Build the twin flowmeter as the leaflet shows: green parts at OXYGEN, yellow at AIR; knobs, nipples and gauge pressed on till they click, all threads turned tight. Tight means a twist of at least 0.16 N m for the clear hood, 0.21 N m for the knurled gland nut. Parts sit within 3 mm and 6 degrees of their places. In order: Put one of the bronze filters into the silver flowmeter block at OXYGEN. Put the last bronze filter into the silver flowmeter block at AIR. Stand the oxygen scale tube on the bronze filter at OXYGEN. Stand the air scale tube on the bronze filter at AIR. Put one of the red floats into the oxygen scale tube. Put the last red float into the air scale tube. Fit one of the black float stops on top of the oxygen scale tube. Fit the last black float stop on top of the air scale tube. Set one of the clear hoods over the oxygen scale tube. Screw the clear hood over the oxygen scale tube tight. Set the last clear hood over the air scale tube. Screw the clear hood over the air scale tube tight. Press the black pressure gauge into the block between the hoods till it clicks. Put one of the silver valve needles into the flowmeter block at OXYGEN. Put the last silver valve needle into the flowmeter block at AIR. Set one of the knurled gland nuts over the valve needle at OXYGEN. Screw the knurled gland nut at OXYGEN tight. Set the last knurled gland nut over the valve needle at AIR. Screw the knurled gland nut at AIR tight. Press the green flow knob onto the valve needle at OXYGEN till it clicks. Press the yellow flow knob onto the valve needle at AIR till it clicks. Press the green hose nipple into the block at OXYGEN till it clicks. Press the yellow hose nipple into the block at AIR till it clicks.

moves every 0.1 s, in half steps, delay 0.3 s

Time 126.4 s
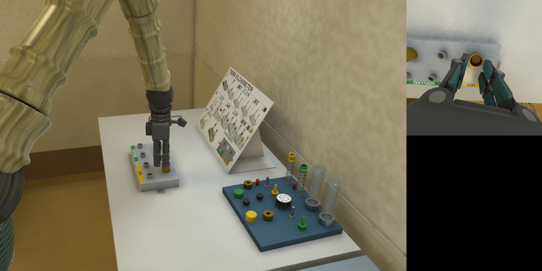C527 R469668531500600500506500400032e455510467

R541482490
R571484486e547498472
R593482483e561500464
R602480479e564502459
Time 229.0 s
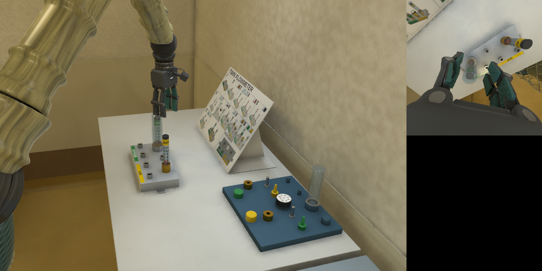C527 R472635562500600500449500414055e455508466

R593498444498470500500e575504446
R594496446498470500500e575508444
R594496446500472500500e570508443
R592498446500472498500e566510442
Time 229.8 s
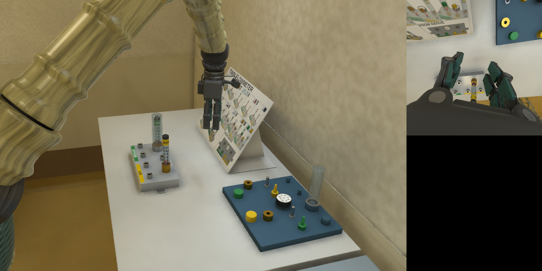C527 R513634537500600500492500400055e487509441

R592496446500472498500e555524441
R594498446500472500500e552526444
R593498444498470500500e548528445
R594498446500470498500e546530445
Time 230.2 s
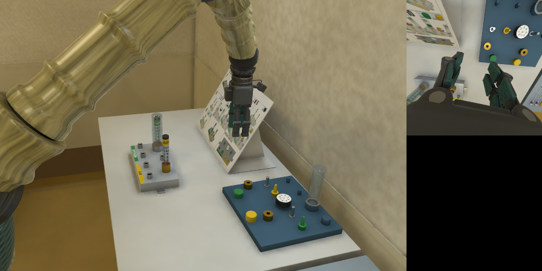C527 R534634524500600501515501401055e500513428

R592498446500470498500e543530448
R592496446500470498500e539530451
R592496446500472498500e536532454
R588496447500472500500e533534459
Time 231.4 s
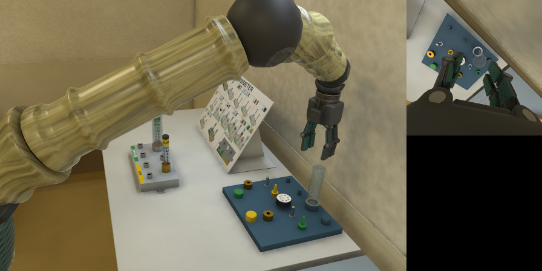C527 R586633492500600501567501426055e523532398

hold
R498500500500500500500
hold
hold
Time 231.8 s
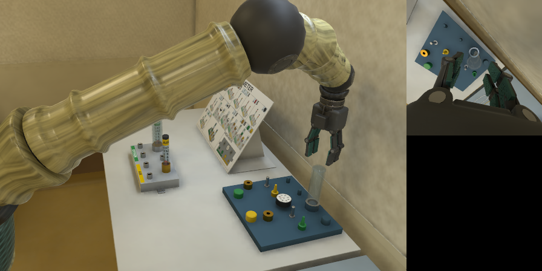C527 R589636490500600500569500427055e525534398

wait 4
R496498501
hold
hold
hold
R498516500
R498532500
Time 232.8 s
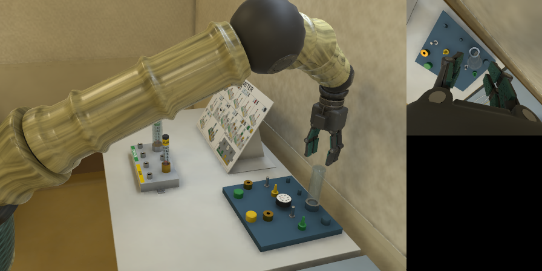C527 R588636490500600500569500427055e525534398

R500548500
R500554500
R498548500e510524508
R496538499e509520504
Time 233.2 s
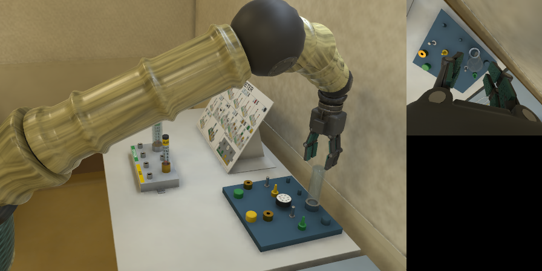C527 R588641490500600500569500427055e525536399

R498526500500500500500e505514503
R498516500
hold
R498500500
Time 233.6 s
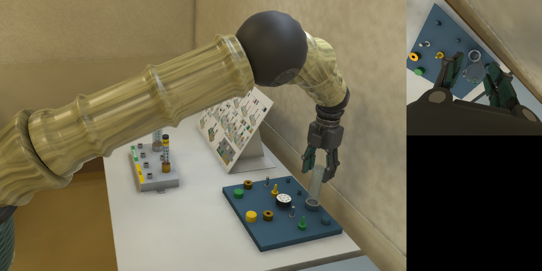C527 R588651490500600500569500427055e527540400

R498498499500500500476
hold
hold
hold
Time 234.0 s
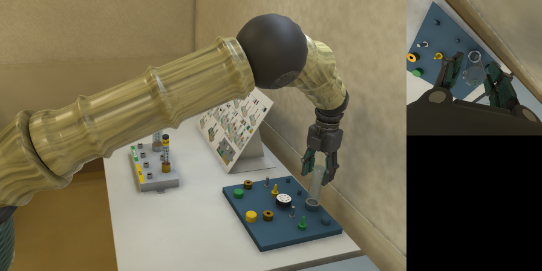C527 R588653490500600500569500427055e527542401

hold
hold
R500480500500500500494
R498462500
R496454501
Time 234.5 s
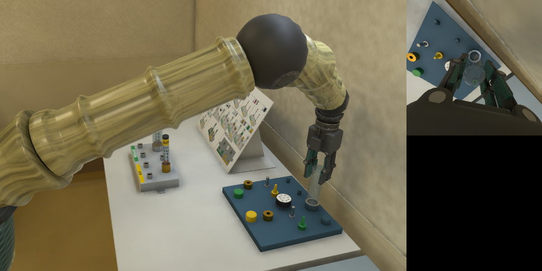C527 R588653490500600500569500427035e527542401

R492458502
R478466510500490500500
R456476515500480500500e494482491
R436474522500472498500e491476490
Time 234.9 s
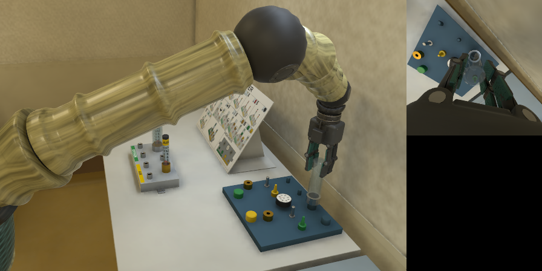C527 R588645490500600500569500427035e526539400

R418470527500466500500e486470493
R408470529500462500500e485470498
R409470531498462500500e485474500
R411470531499462502500
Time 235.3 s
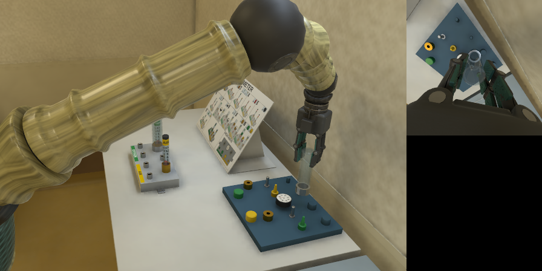C527 R577640494500600500580500440035e524534398

R411472531500462502500
R411472531500462500500
R410470529500462500500e487480505
R411470531500462502500e489486507
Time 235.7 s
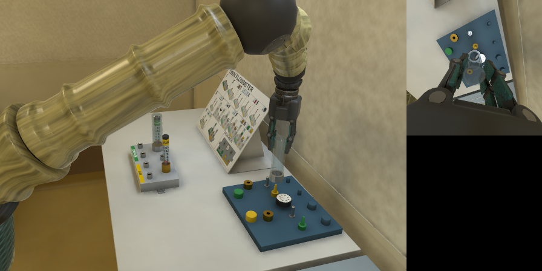C527 R558633501500600500594500466035e521527398

R413470530500464502500e486484512
R413472530498464500500e485484514
R410472529500462500500
R410472529500462502500
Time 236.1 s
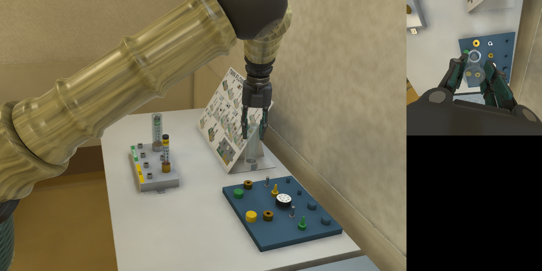C527 R538627508500600500600500494035e517522399

R410470529500462502500
R411472531500462500500e485488524
R413472530500464500500e486490526
R413472530499464502500e483490529
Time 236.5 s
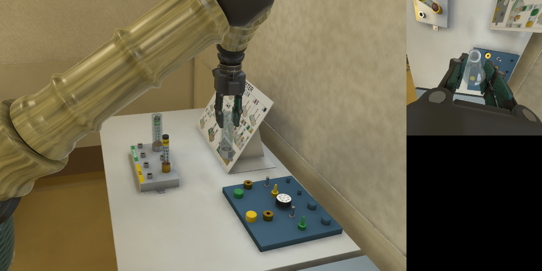C527 R519621515500600500597500523035e514518403

R413470530499462502500e481490530
R412472528500462500500e481490532
R414474528500464500500e481490532
R420476526500468500500e481492532
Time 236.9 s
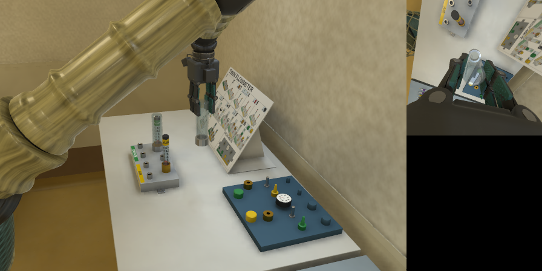C527 R500615522500600500587500550035e510515409

R430478524500470502500
R445482520500476502500
R456488515500482500500
R468496510500486500500
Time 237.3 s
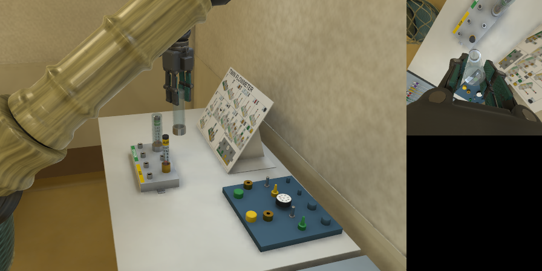C527 R481609528500600500571500571035e505512416

R481504507500490502500
R491510504
R496514501
R496510501
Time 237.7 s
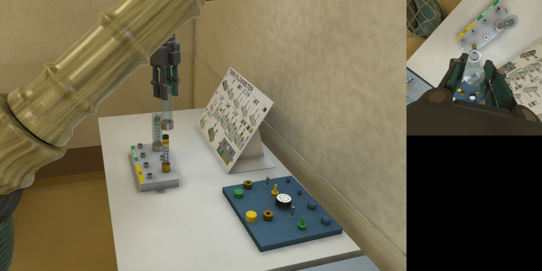C527 R473608531500600500560500580035e502511421

hold
hold
hold
hold
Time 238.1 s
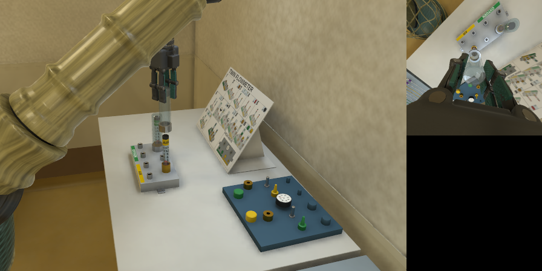C527 R472610532499600500560501580035e502512422

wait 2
R501510498
R503522495
R501526498e507512504
R500524500e508512506
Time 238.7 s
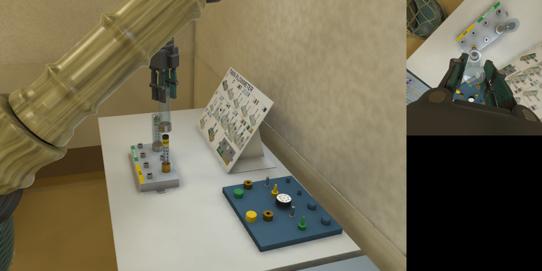C527 R472610532499600500560500580035e502512422

R500522500e504508507
R500526500e504508507
R500544498e505516513
R500562500e507522521
